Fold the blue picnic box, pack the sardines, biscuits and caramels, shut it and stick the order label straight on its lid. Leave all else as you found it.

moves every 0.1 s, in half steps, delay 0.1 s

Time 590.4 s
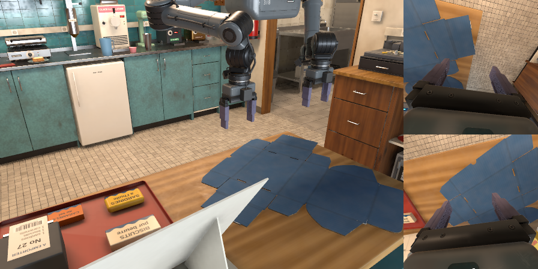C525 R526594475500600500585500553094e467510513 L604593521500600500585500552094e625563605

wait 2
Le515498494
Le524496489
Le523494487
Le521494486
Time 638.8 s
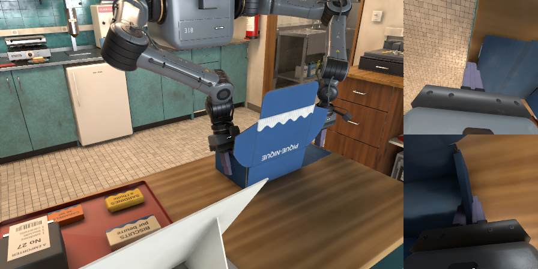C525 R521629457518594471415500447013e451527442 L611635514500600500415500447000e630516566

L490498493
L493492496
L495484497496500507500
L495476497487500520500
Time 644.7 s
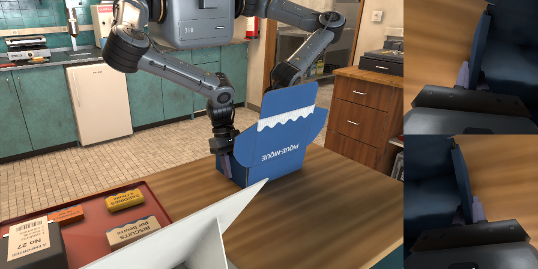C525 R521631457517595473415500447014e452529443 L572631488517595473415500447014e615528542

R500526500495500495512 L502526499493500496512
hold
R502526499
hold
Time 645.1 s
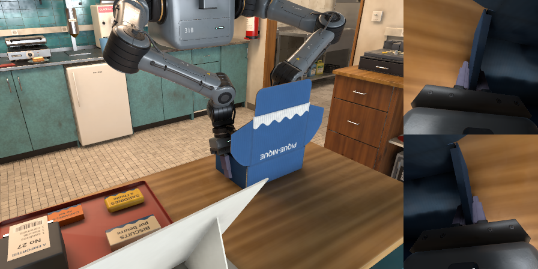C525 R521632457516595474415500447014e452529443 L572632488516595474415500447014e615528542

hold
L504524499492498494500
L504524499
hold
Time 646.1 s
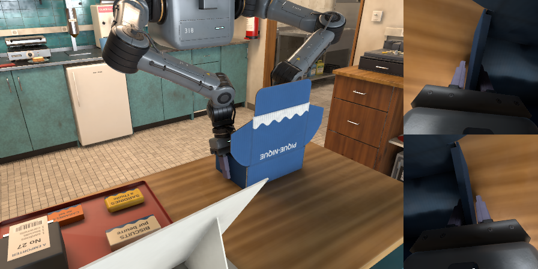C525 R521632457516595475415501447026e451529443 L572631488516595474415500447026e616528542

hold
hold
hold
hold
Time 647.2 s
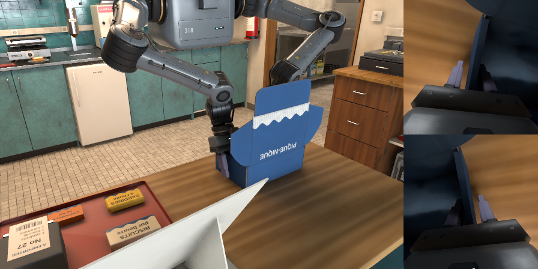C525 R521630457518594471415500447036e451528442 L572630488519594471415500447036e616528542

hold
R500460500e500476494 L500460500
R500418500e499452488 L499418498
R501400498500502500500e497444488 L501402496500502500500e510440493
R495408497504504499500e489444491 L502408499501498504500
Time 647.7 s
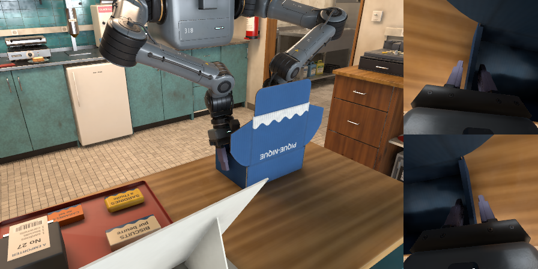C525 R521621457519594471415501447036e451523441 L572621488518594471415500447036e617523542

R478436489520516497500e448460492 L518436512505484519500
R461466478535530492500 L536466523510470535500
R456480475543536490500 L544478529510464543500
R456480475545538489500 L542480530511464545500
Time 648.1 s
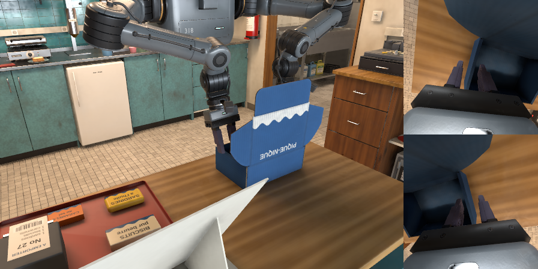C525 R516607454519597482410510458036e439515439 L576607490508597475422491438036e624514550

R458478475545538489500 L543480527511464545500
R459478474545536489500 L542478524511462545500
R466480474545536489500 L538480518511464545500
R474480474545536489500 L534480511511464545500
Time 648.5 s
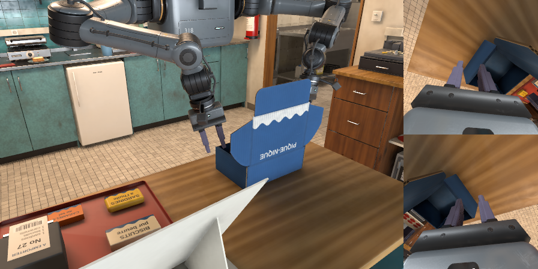C525 R507602449525596509404526492036e419513443 L585602496481596481449474418036e631514571

R484482471545536489500 L532482503511464545500
R492484471545536489500 L527482494511464545500
R499484473545536489500 L525484487511464545500
R505486474545536489500 L522486481511462545500
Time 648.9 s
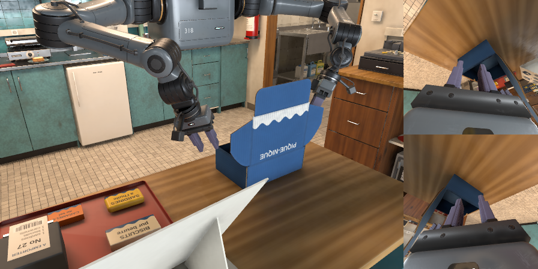C525 R503598443539587532409530528036e410515447 L592597497455587480484470406036e633515582

R515486471543536490500 L518488476511462545500
R521488471543536490500 L516490468510464543500
R525490470545536489500 L515490465510464543500
R527490470545538489500 L514490463511464545500
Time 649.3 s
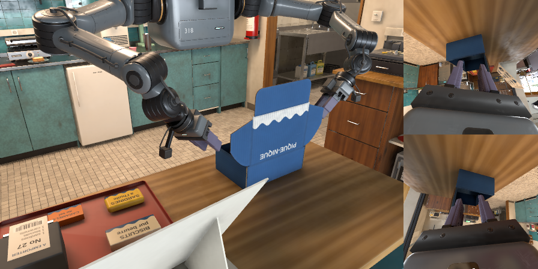C525 R506595437556570545424521561036e409519448 L596594492435570470520478404036e632519584

R527490470543538490500 L516490462511464545500
R525490470540534489500 L515490465509466541500
R515494479525520493500 L511494478505478526500
L504498493
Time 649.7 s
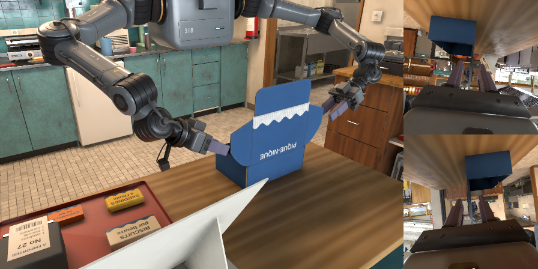C525 R511592430573549547445502583036e409526449 L600592484425549456549498413036e631527584

hold
hold
R538500523500502500494e506504498 L463502479499500498494e497502490
R568500543498504501464e512512499 L431502463499496498464
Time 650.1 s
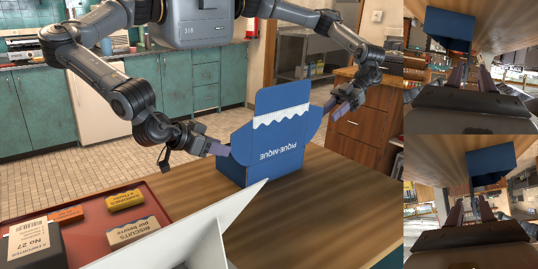C525 R512592429575547547447500585036e410527449 L600592483425547454552500415036e630528584

R551500540498518499500e478516517 L444500476500482500500
R513500525499534498500 L471500500500466500500
R492502525500544500500 L482502516500456500500
R493500521500550500500 L484502517500450500500
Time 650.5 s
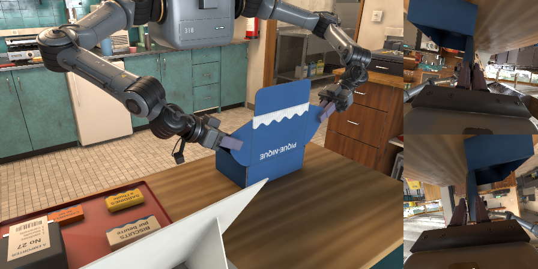C525 R521592436581547536459500591015e405529452 L590592478432547444563500422007e629531589

R497500519500554500500 L483500513500446500500
R498500523499554498500 L480500512500446500500
R500498523499554498500 L480500510498446501500
R503498518500544500500 L483500507498456499500
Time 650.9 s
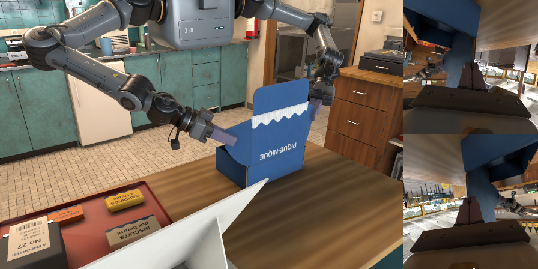C525 R520592441588547503497500600006e392529461 L586592481458547423588500452006e628531605

R502500501500502500500 L498500499499498498500
R501502481500458500500 L516500489500542500500
R506500469498438501500 L526500482500562500500e515488448
R505498474498440501518 L522500483502560499518
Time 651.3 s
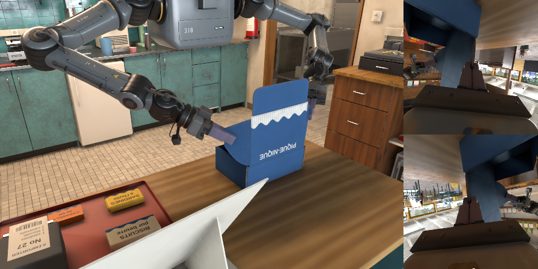C525 R520592442588547500500500600006e392530462 L585592482460547421589499455006e627532606

R502498485500462500500 L514500492502538499500
R500498494500486500500 L506500498500516500500
R496502501501496502500
L501502502
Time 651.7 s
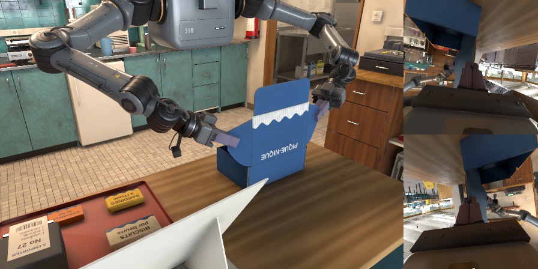C525 R521592438585547526470501596006e400531456 L589592479439547437572499430006e629531596

hold
hold
hold
hold
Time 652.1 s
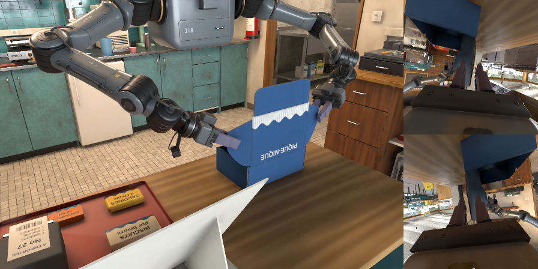C525 R521592438584547526470500595024e400530456 L589592479439547437572499430024e629531596

hold
hold
R457500487500500500516 L530500531500500500516
R416502476499500502500e455464519 L562500559500502500540
R403514481491498521500 L572498550502512499540
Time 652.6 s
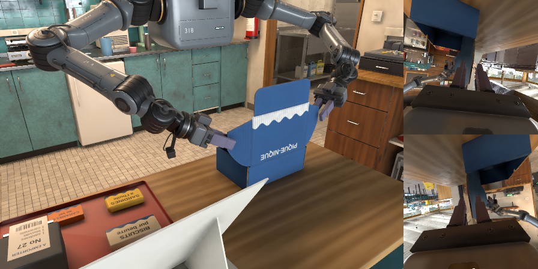C525 R512592435584548526470501595024e395527458 L595592486438547437571499430024e629528601

R411524494484494540500 L566494515500526500540
R413528495479494550500 L555484468500532500540
R412530498477494552500 L535482447500532500533
R410530498479492552500 L515486458500520500500
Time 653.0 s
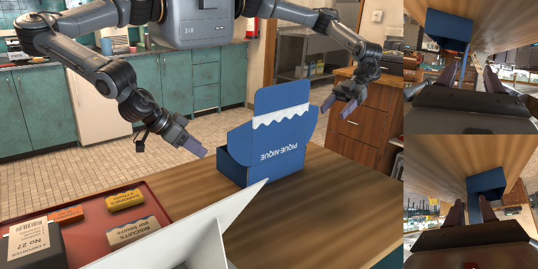C525 R495597434566572521467503594040e390520460 L606590484428547449558499418068e631527592

R408528499479492552500
R409528501480494553500
R408526499478494554500
R409522494477492552500
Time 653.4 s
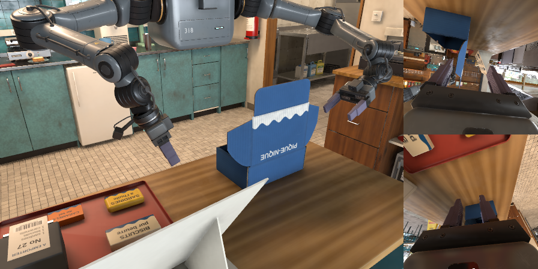C525 R475603434532594510461504592040e389517460 L607589481425547453553500415080e631526581

R409522494479492552540
R411528494479494552540
R414530489480494547540e528500480
R415542478484494540539e517502487
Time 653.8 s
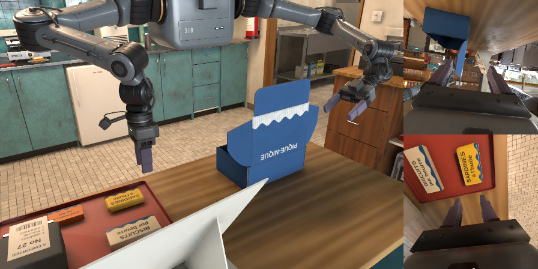C525 R453610432492599494454502589057e393517457 L608589481425547453553499415080e631526581

R419550469486496531500e509512495
R447536482493498519500e507506496
R484512494e501500498
hold
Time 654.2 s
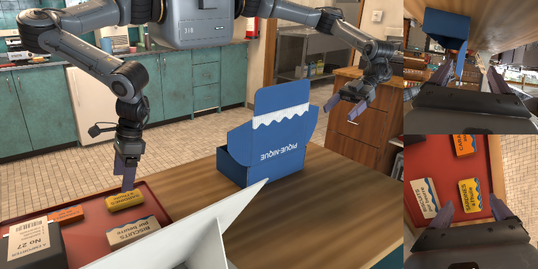C525 R441617428478597488453500588081e394518456 L607589481425547453553500415080e631526581

hold
hold
R500500500
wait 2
R497540497
R495576495
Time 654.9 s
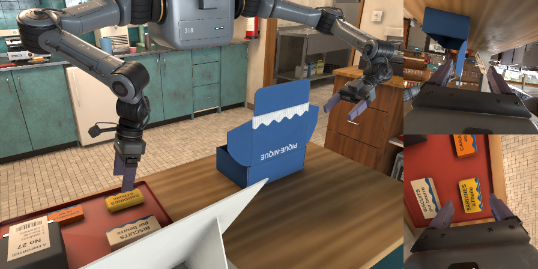C525 R441617428478597488453500588081e395518456 L607589481425547453553499415080e631526581

R494576500
R498552501
R499526498
hold
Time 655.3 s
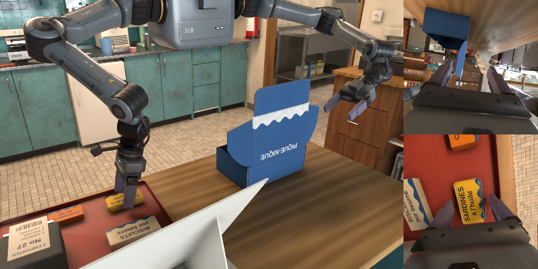C525 R440631428477597488453500588081e398524455 L608589481425547453553499415080e631526581

hold
R499500502500500500469
hold
R500500500
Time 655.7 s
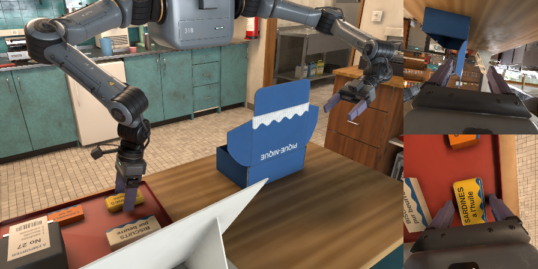C525 R440632428478597488453500588081e398524455 L607589481425547453553499415080e631526581

hold
hold
hold
R500492500
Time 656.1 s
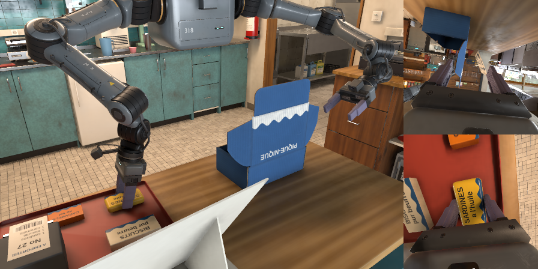C525 R440632428477597488453500588059e398524455 L607589481425547453553499415080e631526581

R500456500
R500424500
R499440498
hold
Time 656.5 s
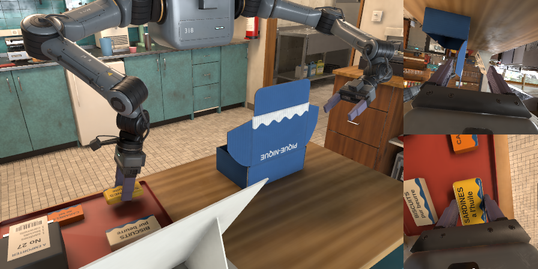C525 R441623428478597487453501588059e395521456 L608589481425547453553499415080e631526581

hold
hold
R523462508500482500500
R549430518500464500500e509468487
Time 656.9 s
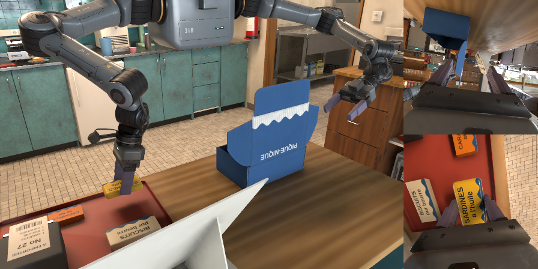C525 R441621428478597488453500588059e395520456 L608589481425547453553499415080e631526581

R567438523498456501500e530464475
R578462526501452502500e549470466
R588482533501450502500e563474459
R593494534500448500500e574470459
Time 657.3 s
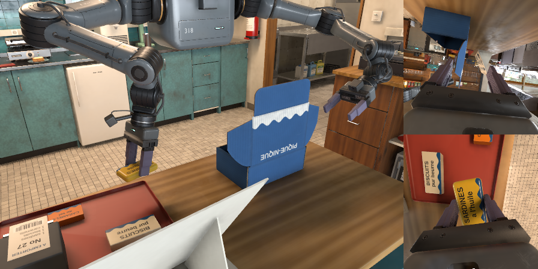C525 R454609433482597481428500569059e400514451 L607589481425547453553499415080e631526581

R593500534500448500500e580466459
R595498536500448500500e581478465
R595498536500446500500e578494474
R596500538502446499500e576502481
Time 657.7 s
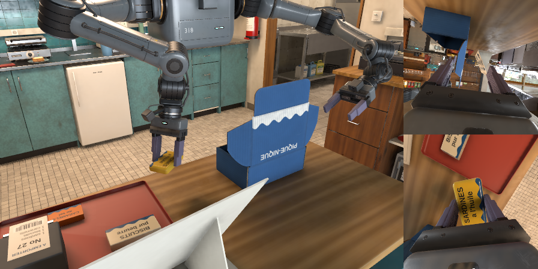C525 R474608440490596475407500535059e418508443 L607589481425547453553499415080e631526581

R594498538502448499500e575502485
R596496539500452500500e582504487
R598498539500460500500e587506490
R597498541500468500500e598492495
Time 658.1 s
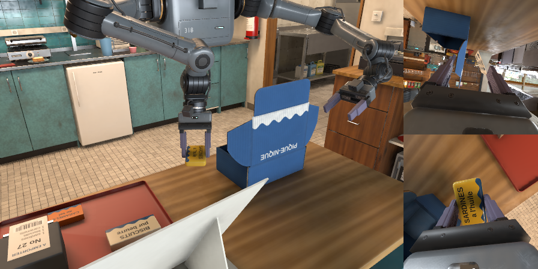C525 R495608448500597474400500496059e436508439 L607589481425547453553499415080e631526581

R597494541499470498500e603476504
R596494539499472498500e596484508
R595496542502472499500e587496515
R597496543500472500500
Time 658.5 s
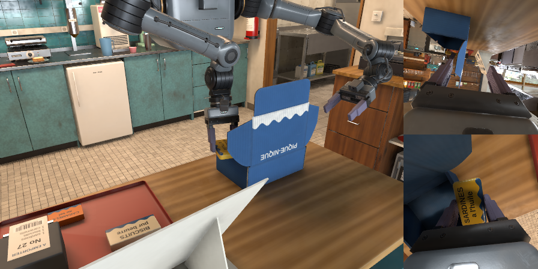C525 R517607457507596475404500473059e458506440 L608589481425547453553500415080e631526581

R597494543500472500500
R592500541500472500500
R569530531500480500500
R540564518499488498500
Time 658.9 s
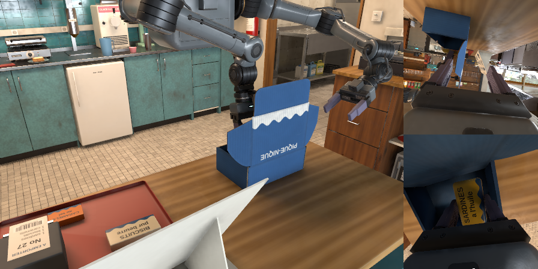C525 R538607467511597477412499453059e476507445 L608589481425547453553499415080e631526581

R517590508499494498500
R502596501
R498580499
R497558497500500500510
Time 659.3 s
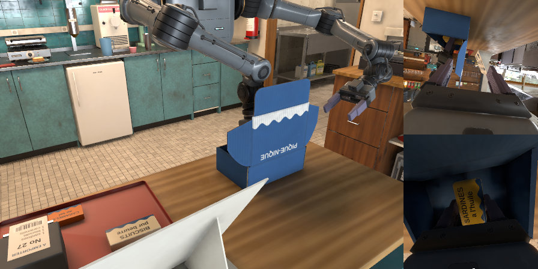C525 R544624470513597478415499448059e482519449 L607589481425547453553499415080e631526581

R498530499500500500507
hold
hold
hold
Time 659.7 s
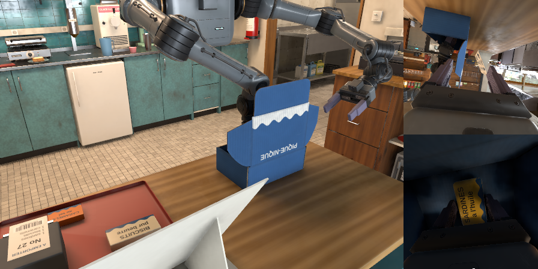C525 R544632469513597478415500448066e483524450 L607589481425547453553499415080e631526581

hold
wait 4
R499498498
hold
hold
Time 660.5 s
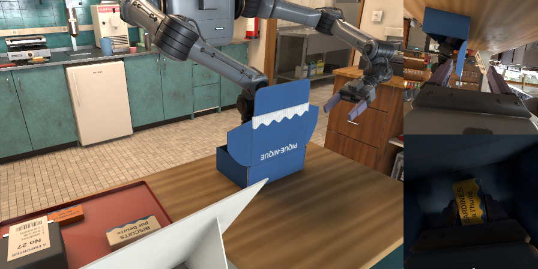C525 R543632469513597478415500448066e483524450 L607589481425547453553499415080e631526581

hold
R501456502
R501412502
R501394498
R493400496500502500513
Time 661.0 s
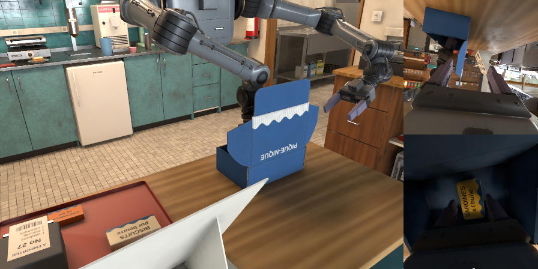C525 R543622470514597478415500448066e481518449 L608589481425547453553499415080e631526581

R460428482500514500500
R424464465500526500500
R403490457501532502500e430472472
R398502454501534502500e431464478
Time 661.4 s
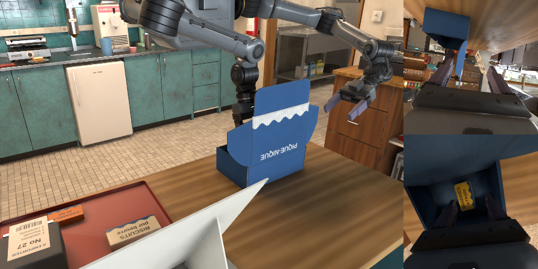C525 R535607466512596476410500456066e473509444 L608589481425547453553499415080e631526581

R400506453500536500500e422480480
R400506453500536500500e412496483 L500500500
R399506450500536500500e406498489
R405502442500536500500e405496494
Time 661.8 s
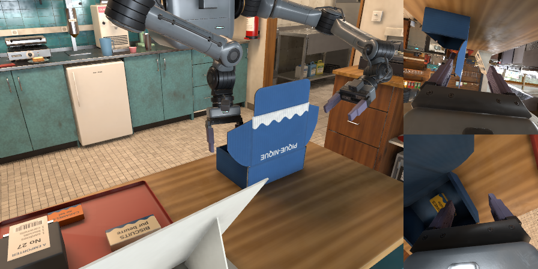C525 R513608455505597474402500482079e455505440 L607589481425547453553499415080e631526581

R411500434500540500500e410494498
R413502429501544502500e420496504
R420500423501548502500e429498507
R427498417500552500500e440496509
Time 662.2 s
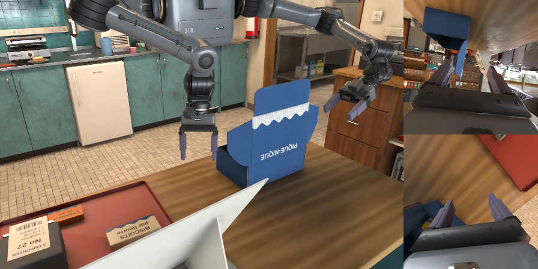C525 R493608441497597474401500512079e435503439 L607589481425547453553499415080e631526581

R432496413500552500500
R435496410500550500500
R437498410500550500500
R438498412498550501500
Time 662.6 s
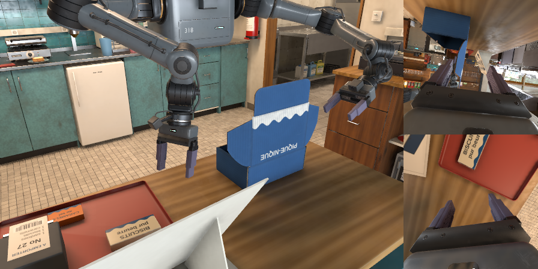C525 R477607422487597478413500550079e423503441 L607589481425547453553499415080e631526581

R436502414498550501500
R436512418500548500500
R434534427500544500500
R438548443500536500500
